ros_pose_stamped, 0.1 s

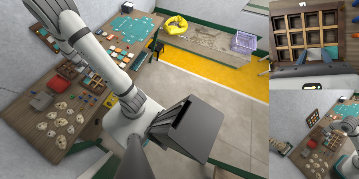R 506 3 858, -22 -8 -97, -18 98 -4, 49. Base. Camera -38 104 1486, 26 -32 -91, -77 -63 0
pose: {position: {x: 0.5062, y: 0.0028, z: 0.8581}, orientation: {x: 0.087, y: -0.989, z: 0.031, w: 0.116}}
gripper: {position: 0.0491}
base: {forward: 0.0000, left: 0.0000, turn_left: 0.000}

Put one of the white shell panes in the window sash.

pose: {position: {x: 0.5079, y: 0.0041, z: 0.8558}, orientation: {x: 0.087, y: -0.989, z: 0.031, w: 0.115}}
gripper: {position: 0.0432}
base: {forward: -0.0002, left: 0.0000, turn_left: 0.001}
